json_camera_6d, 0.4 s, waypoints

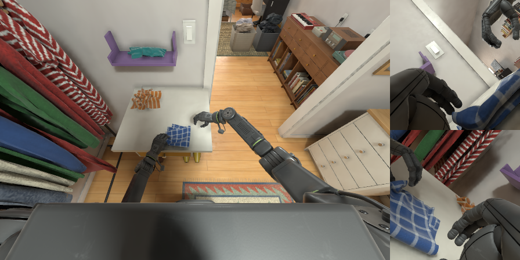R 22 -31 764, -36 40 84, -88 -45 -16, 26, tips 13 20 104, 17 59 105, 4 59 105, -10 59 102, -23 61 92. L -165 60 769, 30 -28 91, -23 91 35, 31, tips 13 -18 105, 18 -61 105, 3 -61 105, -11 -61 102, -23 -62 92. Base. Head 0 57. Camera 1529, 0 -54 -84
{"right": {"position": [0.022, -0.031, 0.764], "rotation": [-0.314, 0.798, -0.515, -0.880, -0.448, -0.158], "gripper": 0.026, "thumb": [0.013, 0.020, 0.104], "index": [0.017, 0.059, 0.105], "middle": [0.004, 0.059, 0.105], "ring": [-0.010, 0.059, 0.102], "little": [-0.023, 0.061, 0.092]}, "left": {"position": [-0.165, 0.060, 0.769], "rotation": [0.925, 0.319, -0.207, -0.234, 0.907, 0.351], "gripper": 0.031, "thumb": [0.013, -0.018, 0.105], "index": [0.018, -0.061, 0.105], "middle": [0.003, -0.061, 0.105], "ring": [-0.011, -0.061, 0.102], "little": [-0.023, -0.062, 0.092]}, "base": [0.000, 0.000, 0.000], "head": [0.001, 1.000]}

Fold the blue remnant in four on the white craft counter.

{"right": {"position": [0.022, -0.031, 0.764], "rotation": [-0.314, 0.798, -0.515, -0.880, -0.448, -0.157], "gripper": 0.026, "thumb": [0.013, 0.020, 0.104], "index": [0.017, 0.059, 0.105], "middle": [0.004, 0.059, 0.105], "ring": [-0.010, 0.060, 0.103], "little": [-0.023, 0.061, 0.092]}, "left": {"position": [-0.163, 0.058, 0.770], "rotation": [0.926, 0.316, -0.206, -0.244, 0.919, 0.308], "gripper": 0.030, "thumb": [0.013, -0.018, 0.105], "index": [0.018, -0.061, 0.105], "middle": [0.003, -0.061, 0.105], "ring": [-0.011, -0.061, 0.102], "little": [-0.023, -0.063, 0.092]}, "base": [0.000, 0.000, 0.000], "head": [0.001, 0.999]}
